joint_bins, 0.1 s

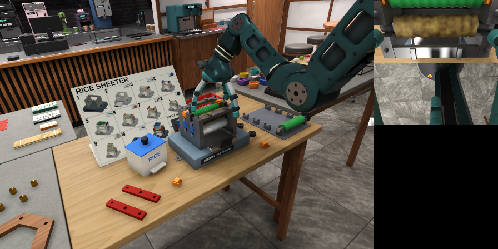R joints 36 24 98 36 -101 128, 474 -203 996, -1 0 -100, -87 -50 1, 148, tips 0 -83 152, 71 41 153, -71 41 153. Torso joints 782. Base. Camera 231 445 1311, 43 -76 -48, -89 -46 -7

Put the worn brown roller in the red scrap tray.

128 126 125 127 132 125 255 128 128 128 128 128 128 128 128 128 128 128 128 128
